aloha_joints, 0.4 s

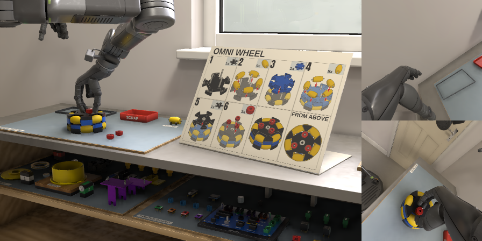R joints 93 44 -109 100 -67 42 132, 442 -103 81, 0 0 -100, 2 100 0, 26, tips 15 26 124, 23 67 126, 7 67 126, -10 40 66, -21 39 60. L joints 73 25 -39 93 38 -103 37, 589 162 285, 0 0 -100, -100 0 0, 96, tips 15 12 123, 21 -106 124, 4 -106 125, -13 -107 122, -28 -104 102. Torso joints 251. Base. Camera -662 -1024 361, 86 47 -22, 48 -88 -1
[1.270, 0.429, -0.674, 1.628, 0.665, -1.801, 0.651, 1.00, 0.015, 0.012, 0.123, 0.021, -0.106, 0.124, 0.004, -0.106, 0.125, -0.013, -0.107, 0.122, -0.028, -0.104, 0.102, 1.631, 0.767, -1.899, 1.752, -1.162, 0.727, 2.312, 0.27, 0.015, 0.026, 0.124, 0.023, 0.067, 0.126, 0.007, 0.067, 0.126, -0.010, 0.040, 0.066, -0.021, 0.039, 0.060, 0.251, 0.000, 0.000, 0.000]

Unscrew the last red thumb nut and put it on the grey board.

[1.270, 0.430, -0.674, 1.629, 0.665, -1.801, 0.651, 1.00, 0.015, 0.012, 0.123, 0.021, -0.106, 0.124, 0.004, -0.106, 0.125, -0.013, -0.107, 0.122, -0.028, -0.104, 0.102, 1.621, 0.763, -1.885, 1.736, -1.139, 0.752, 2.267, 0.14, 0.015, 0.033, 0.124, 0.023, 0.062, 0.126, 0.007, 0.062, 0.126, -0.010, 0.040, 0.066, -0.021, 0.039, 0.060, 0.251, 0.000, 0.000, 0.000]
